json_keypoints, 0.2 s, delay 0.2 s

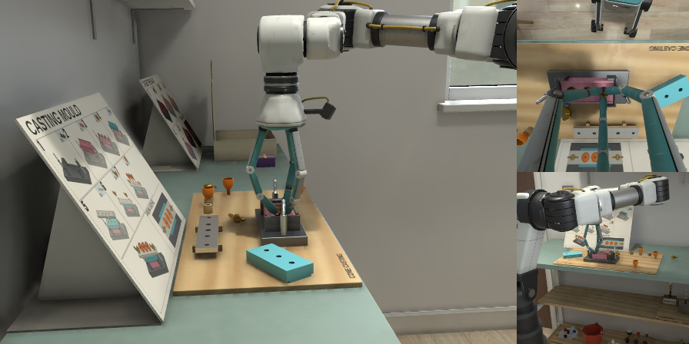R 498 -66 62, 0 0 -100, 38 92 0, 8, tips 0 -9 199, 8 6 199, -11 7 199. Base. Camera 473 851 334, 7 -97 -22, -100 -7 -2
{"arm": {"points": [497.4, -66.6, 182.4, 492.5, -79.5, 62.3, 503.4, -53.3, 62.4], "thumb": [0.0, -8.5, 198.8], "index": [8.4, 6.1, 198.7], "middle": [-11.0, 6.8, 199.3]}, "base": [0.0, 0.0, 0.000]}

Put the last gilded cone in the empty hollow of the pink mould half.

{"arm": {"points": [497.5, -67.0, 179.1, 494.3, -76.1, 59.0, 502.0, -57.6, 59.1], "thumb": [0.0, -6.5, 197.8], "index": [3.4, 5.1, 196.7], "middle": [-3.0, 3.8, 196.3]}}
